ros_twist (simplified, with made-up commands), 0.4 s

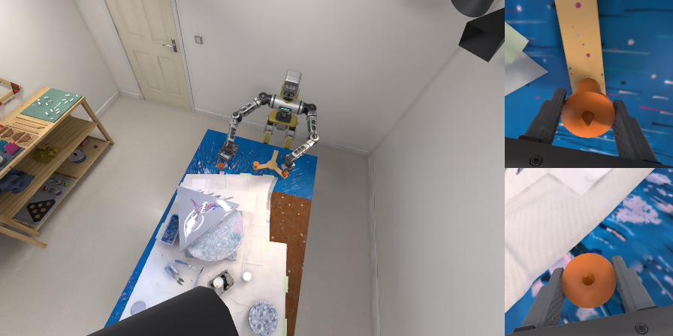R 682 -425 812, 65 -21 -73, -31 -95 0, 48. L 582 148 826, 1 0 -100, -61 79 0, 48. Base. Camera 1725 27 2489, -55 -9 -83, -26 96 7

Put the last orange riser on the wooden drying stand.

right_twist: {linear: {x: 0.000, y: -0.001, z: 0.036}, angular: {x: 0.00, y: 0.00, z: 0.00}}
right_gripper: {position: 0.039}
left_twist: {linear: {x: 0.000, y: 0.000, z: 0.000}, angular: {x: 0.00, y: 0.00, z: 0.00}}
left_gripper: {position: 0.038}
cmd_vel: {linear: {x: 0.000, y: 0.000}, angular: {z: 0.000}}
